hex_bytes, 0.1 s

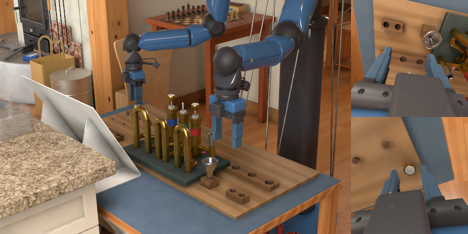R -177 772 2137, 0 100 0, -44 0 90, 41. L 122 655 1469, -1 100 0, -65 0 76, 64. Base. Camera 829, -1 37 93, 100 3 0

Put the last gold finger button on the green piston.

80380185C8008008008F4800800800800800800507800800800
